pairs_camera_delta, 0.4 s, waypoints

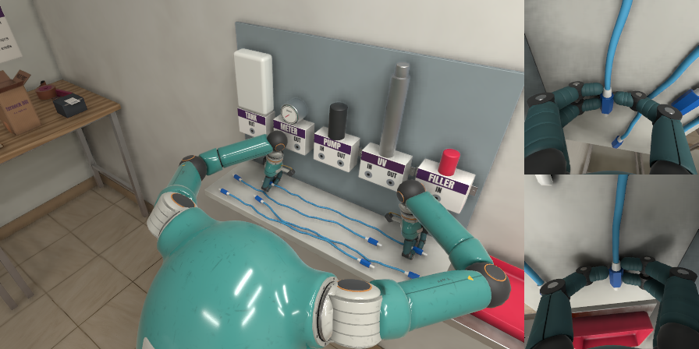R 466 240 1139, 25 81 53, 62 -55 56, 15, tips 0 -12 129, 12 19 130, -12 21 131. L 32 46 1429, -8 68 73, -50 60 -62, 14, tips 0 11 129, 12 -19 130, -12 -21 131. Base. Camera 902, -5 -80 -60

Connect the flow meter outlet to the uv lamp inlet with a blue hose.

R: position x=+1 y=+2 z=+1 rotation rx=-0.2 ry=-0.1 rz=+0.0 grip=-5 thumb thumb_x=+0 thumb_y=+3 thumb_z=-3 index index_x=+0 index_y=-4 index_z=-1 middle middle_x=+0 middle_y=-5 middle_z=-2 | L: position x=+1 y=+2 z=+2 rotation rx=+0.0 ry=+0.1 rz=+0.1 grip=-14 thumb thumb_x=+0 thumb_y=-13 thumb_z=-10 index index_x=+0 index_y=+14 index_z=-6 middle middle_x=+0 middle_y=+14 middle_z=-7 | base forward=+0 left=+0 turn_left=+0.0
